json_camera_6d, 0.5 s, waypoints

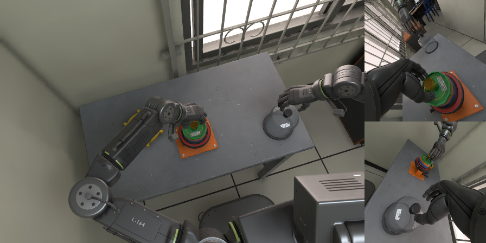R 369 -44 933, 5 36 93, -99 -8 9, 44, tips 12 11 105, 18 68 105, 3 67 105, -10 68 102, -23 70 92. L 40 9 949, 5 37 93, -93 36 -10, 39, tips 11 -12 104, 18 -65 105, 3 -64 106, -10 -64 102, -23 -65 91. Base. Camera 1044, -6 -37 -93
{"right": {"position": [0.369, -0.044, 0.933], "rotation": [-0.108, 0.928, -0.355, -0.993, -0.081, 0.089], "gripper": 0.044, "thumb": [0.012, 0.011, 0.105], "index": [0.018, 0.068, 0.105], "middle": [0.003, 0.067, 0.105], "ring": [-0.010, 0.068, 0.102], "little": [-0.023, 0.070, 0.092]}, "left": {"position": [0.040, 0.009, 0.949], "rotation": [0.367, 0.857, -0.362, -0.929, 0.357, -0.097], "gripper": 0.039, "thumb": [0.011, -0.012, 0.104], "index": [0.018, -0.065, 0.105], "middle": [0.003, -0.064, 0.106], "ring": [-0.010, -0.064, 0.102], "little": [-0.023, -0.065, 0.091]}, "base": [0.000, 0.000, 0.000]}

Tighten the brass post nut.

{"right": {"position": [0.370, -0.044, 0.934], "rotation": [-0.108, 0.928, -0.356, -0.993, -0.082, 0.089], "gripper": 0.044, "thumb": [0.013, 0.011, 0.104], "index": [0.017, 0.067, 0.106], "middle": [0.003, 0.068, 0.105], "ring": [-0.010, 0.068, 0.102], "little": [-0.023, 0.070, 0.092]}, "left": {"position": [0.042, 0.008, 0.949], "rotation": [0.447, 0.822, -0.353, -0.893, 0.437, -0.113], "gripper": 0.037, "thumb": [0.012, -0.014, 0.105], "index": [0.018, -0.064, 0.105], "middle": [0.003, -0.064, 0.106], "ring": [-0.010, -0.065, 0.102], "little": [-0.023, -0.066, 0.091]}, "base": [0.000, 0.000, 0.000]}
